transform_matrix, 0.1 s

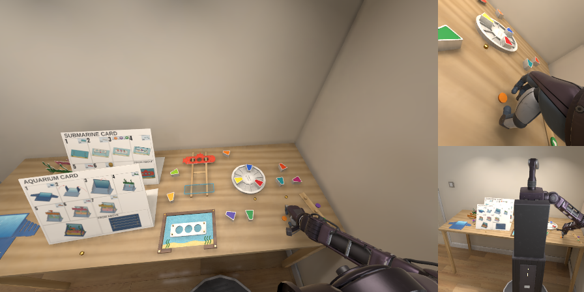R 328 -375 23, 0 0 -100, 98 -20 0, 18, tips 14 19 90, 14 61 92, 6 37 63, -8 34 56, -18 33 50. Base. Camera 129 -20 764, 68 -14 -71, -21 -98 0
matrix: 0.198 0.980 0.001 0.328 0.980 -0.198 -0.005 -0.375 -0.004 0.002 -1.000 0.023; gripper: 0.018; thumb: 0.014 0.019 0.090; index: 0.014 0.061 0.092; middle: 0.006 0.037 0.063; ring: -0.008 0.034 0.056; little: -0.018 0.033 0.050
base: 0.000 0.000 0.000

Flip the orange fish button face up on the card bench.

matrix: 0.197 0.980 0.001 0.331 0.980 -0.197 -0.006 -0.375 -0.005 0.002 -1.000 0.019; thumb: 0.014 0.018 0.090
